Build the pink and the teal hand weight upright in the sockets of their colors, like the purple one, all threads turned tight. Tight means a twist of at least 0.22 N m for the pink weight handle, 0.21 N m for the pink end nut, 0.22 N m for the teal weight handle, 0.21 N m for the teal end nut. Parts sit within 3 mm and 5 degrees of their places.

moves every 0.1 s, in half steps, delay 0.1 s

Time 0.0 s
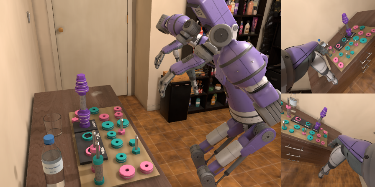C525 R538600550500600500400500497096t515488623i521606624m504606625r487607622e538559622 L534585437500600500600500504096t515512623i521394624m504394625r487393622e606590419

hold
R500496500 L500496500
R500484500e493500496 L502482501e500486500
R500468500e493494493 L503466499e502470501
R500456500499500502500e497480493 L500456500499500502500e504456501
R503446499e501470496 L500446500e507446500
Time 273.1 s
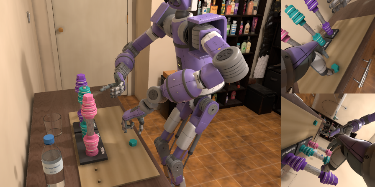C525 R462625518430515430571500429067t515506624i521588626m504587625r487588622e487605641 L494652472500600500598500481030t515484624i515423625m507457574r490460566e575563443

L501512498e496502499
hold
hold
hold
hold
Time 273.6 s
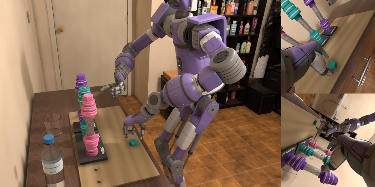C525 R462625518430515430571500429067t515506624i521588626m504587625r487588622e487605642 L495656472500600500598500481030t515484624i515423625m507457574r490460566e573563443

L497512501
L498526499t500497500i500502500
L498532499t500492500i500507500
L498528499t500488500i500511500
L500520500t500489500i500511500
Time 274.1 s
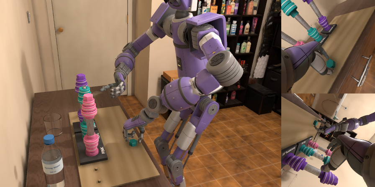C525 R462625518430515430571500429067t515506624i521588626m504587625r487588622e487605642 L494661472500600500598500481022t515479624i515428625m507457574r490460566e571566443

Lt499490500i500510500
Lt500496499i500504499
Lt501488496i502512496m500500497r500500497
Lt502482494i503518494
Lm500500497r500500497
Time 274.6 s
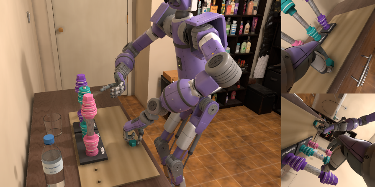C525 R462625518430515430571500429067t515506624i521588626m504587625r487588622e487605642 L494663472500600500598500481015t515474624i515432625m507456572r490460564e570567443

L500496500t502479494i503519494m500500497r500500497
L499478502500496500500t502480494m500500497
L496452502500490500500m500500497r500500497
L487426506500480500500
L478410512500472500500m500500497r500499497
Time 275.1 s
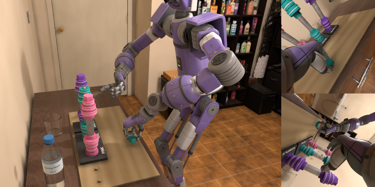C525 R462625518430515430571500429067t515506624i521588626m504587625r487588622e487605642 L494658472500600500599500485015t515474624i516433625m507456568r490460560e572565443

L471404514500468500500
L468404515500466500500m500500497r500499498
L464408514500466500500e475480498
L461412515500466500500m500499498r500499499e457480500
L458416513500464500500e447476501
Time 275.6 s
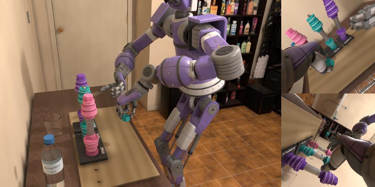C525 R462625518430515430571500429067t515506624i521588626m504587625r487588622e487605642 L485631476500600500598500518015t515474624i516433625m507456564r490459557e572560443

L456420512500464500500e440480503
L453420512498466499500t503480494r500499499e433478506
L452426511498466499500e425472512
L443426510500464500500
L437428508500464500500
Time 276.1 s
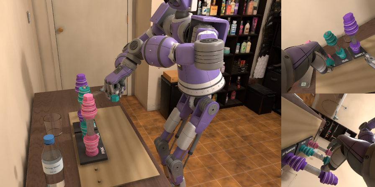C525 R462625518430515430571500429067t515506624i521588626m504587625r487588622e487605642 L473609479500600500587500549015t516474624i516433625m507455563r490457556e556554444

L429430506500464500500
L424438502498466499500
L416450497498468499500e415468544
L413468493499470502500e423476547
L430490489499478502500
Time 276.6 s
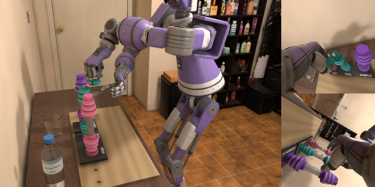C525 R462625518430515430571500429067t515506624i521588626m504587625r487588622e487605642 L452593479501600500567499575015t516474624i516433625m507455563r490457555e533545453

L453508491499486502500
L478510493
L494504498499498502500
L500500500
hold
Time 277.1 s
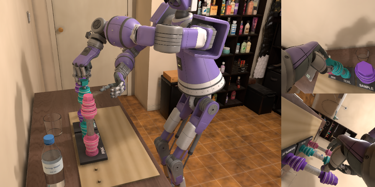C525 R462625518430515430571500429067t515506624i521588626m504587625r487588622e487605642 L443593478500600500559500581015t516474624i516433625m507455563r490457555e523545459

hold
L501502498
L501504498
L501510498
L500514500
L500510500
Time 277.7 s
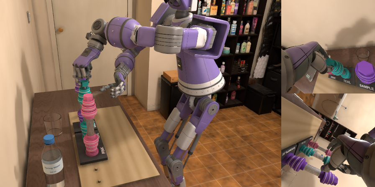C525 R462625518430515430571500429067t515506624i521588626m504587625r487588622e487605642 L443595478500600500559500581015t516474624i516433625m507455563r490457555e524546459

hold
hold
hold
R504500486500502500500 L500502500501516498500t502481495i502519494
R508500474500506500500 L499500502501534498500t502482495i501518495
R509500468500508500500 L500502500500562500500t502483495i502517495e540504472
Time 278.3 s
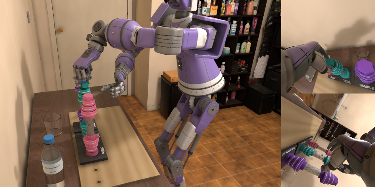C525 R462625518430515430571500429067t515506624i521588626m504587625r487588622e487606641 L443596478500600500560500580015t516474624i516433625m507455563r490457555e525546458

R511500466500508500500 L502502501502586501500
R513500463500510500500 L502502501502598501500t500484496
R513500458500510500500 L500502500502598501500i502516496
R514500461500508500500 L500502500500594500500e526512486
R511500466500508500500 L500502500500590500500t499484496
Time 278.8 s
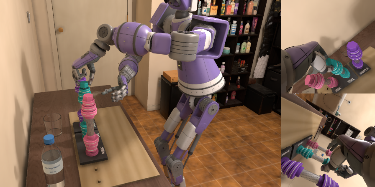C525 R465625509425515436565500424067t515506624i521588626m504587625r487588622e491615630 L443596478500600500598500521015t517474624i515432625m507455563r490457555e537550450

R511502466500508500500 L498500499502592501500t499485496
R512500464500508500500 L498502499502590501500
R507500464500508500500 L498502499500594500500
R498502463500508500500 L500502500500598500500
R481506461500506500500 L500502500500596500500e421504553
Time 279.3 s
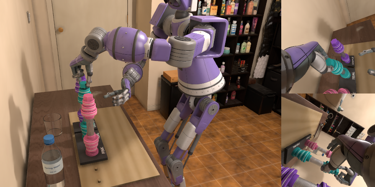C525 R468625498420515442558500419067t515506624i521588626m504587625r487588622e496621619 L443596478500600500574500433015t517474624i515432625m507455563r490457555e532555452

R463508458 L500502500500596500500
R450510457500502500500 L499502502497574501500t499492498i501508498
R445512461 L499502502498534499500t500501500i500501500
R451508465 L501500498498504499500i500499500
R461506472 L501500498498492499500t500501500i500498500
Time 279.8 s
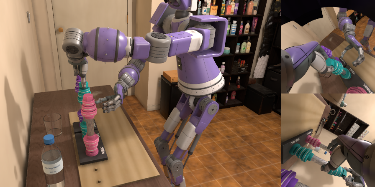C525 R457628487418515445555500417067t515506624i521588626m504587625r487588622e494619606 L443596478500600501515501401017t517475624i515432625m507455563r490457555e514555466

R465506477t500507500i500496500m500494500r501495500 L500502500498468499500t500501500i500498500
R466506479t500511500i500490500m500489500r501489500 L498502499498432499500t500502500i500497500e570502438
R470504480t500505500i500490500m500495500 L501500498499410502500t499508500i500493500m500501504r500501504
R475504483t500504500i500496500m500495500r500495500 L503498499500400500500t499509500m500502507r500501505
R483500489t500499500m500499500 L502496501502402501500t499506500m500501508r500501505
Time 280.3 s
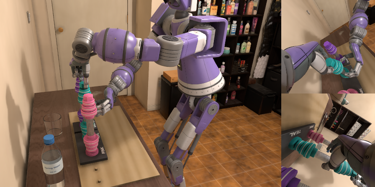C525 R447630480418515445555500417050t515514624i521579626m504579625r488578622e490615599 L443597478501600499556499417023t516479624i514427625m507456564r490457556e527555456

R491504496t500505500i500498500m500497500 L501500503501404503500t499501500m499500506r500501505e554472473
Rt500502500 L501500503500408500500m499499504r500501505
Rt500504500i500496500m500498500 L502498501502410501500r500501504
Rt500501500i500499500 L500502500502408501500m500500502
L498500499500406500500
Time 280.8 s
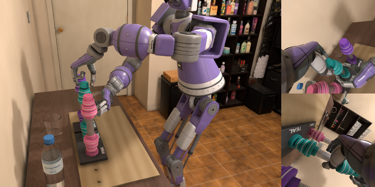C525 R445630479418515445555500417044t515517624i521576626m504576625r488577622e489613596 L444596478501600500600499491030t515484624i515423625m506457573r490459565e538549450

L497500501500400500500r500500501e453478527
Rm500501500 L497498501500398500500
L498498499498398499500
L498500499498398499500e428490553
L500502500498396499500
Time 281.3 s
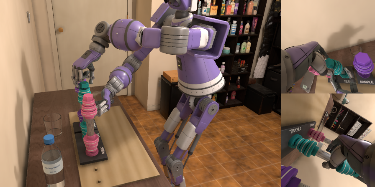C525 R445630479418515445555500417043t515518624i521576626m504576625r488577622e489614596 L443596478500600501569500573029t515484624i515423625m506457574r490460566e526545457

R500500500 L500500500499400497500
L501502503499408497500e438490567
L501500503498444499500
hold
hold
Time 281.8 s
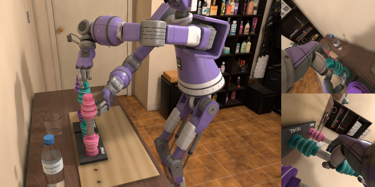C525 R445630479418515445555500417044t515518624i521576626m504577625r488577622e489613596 L443596478500600500495500600029t515484624i515423625m506457574r490460566e510543472

L501502498501500498500
hold
L499500502
Rt500503500i500496500m500496500r500496500 L501500503500498500500
Rt500505500i500494500m500495500r500494500 L502500501500488500500e496488509
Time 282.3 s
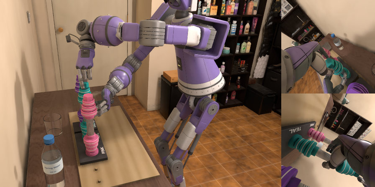C525 R445630479418515445555500417044t515518624i521576626m504577625r488577622e489613596 L443596478500600500494500600029t515484624i515423625m506457574r490460566e510543472

R498500499t500505500i500494500m500495500 L500500500500482500500e491482518
Rt500505500i500494500m500495500r500494500 L498498499500486500500
Rt500504500m500495500r500495500
Rt500501500i500498500m500499500 L500502500500500500500
Rt500505499i500496499m500498499 Lt500496500i500504500
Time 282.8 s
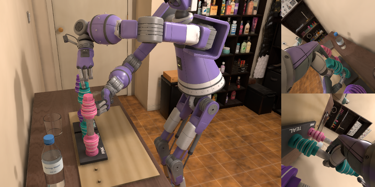C525 R445630479418515445555500417029t515524625i521567626m504569625r488569622e489613596 L443596478501600500484500599029t515484624i515423625m506457574r490460566e509541475

Rt501511497i500494498m500497499 Lt500491500i500509500
Rt501516496i499489497m500495499r500494500 Lt500488500i500512500
Lt500489500i501513500
Rr500497499 Lt500495500i500502500
Rt501513497i500492498r500496498 Lt500496498i501506498m500500499r500500499
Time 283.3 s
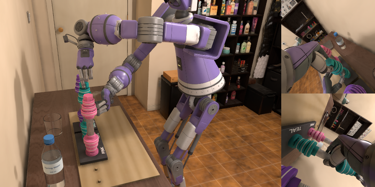C525 R445630479418515445555500417024t515527624i521565625m504566625r488565623e489613596 L443596478500600500484500599016t515475625i515431626m506457574r490460566e509541475

Rt501510497i500494498m500499499 Lt501489497i502512496m500500497r500500497
Rt500508499i500495499r500498499 Lt501486496i502516495
Rt500506499i500496499m501500500r500499500 L500500500500504500500m500500497r500500497
Rt500506499 L500500500500518500500t501484496i502516496m500500497r500500497
Rt500505499i500496499 L500498500500536500500m500500497r500500497
